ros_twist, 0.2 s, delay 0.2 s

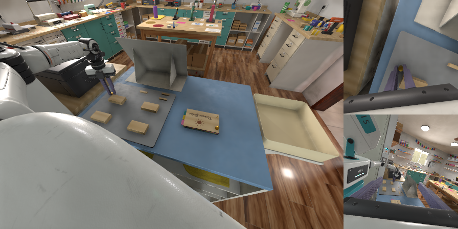R 425 -227 450, 2 100 -7, 99 0 16, 128. L 398 664 25, 0 0 -100, 72 -69 0, 17. Base. Head 34 50. Camera 134 43 478, 54 36 -76, 55 -83 0

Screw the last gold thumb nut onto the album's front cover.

right_twist: {linear: {x: 0.000, y: 0.000, z: 0.000}, angular: {x: 0.00, y: 0.00, z: 0.00}}
right_gripper: {position: 0.128}
left_twist: {linear: {x: 0.033, y: -0.113, z: 0.080}, angular: {x: 0.00, y: -0.01, z: 0.21}}
left_gripper: {position: 0.009}
cmd_vel: {linear: {x: 0.000, y: 0.000}, angular: {z: 0.00}}
head: {pan: 0.00, tilt: 0.00}
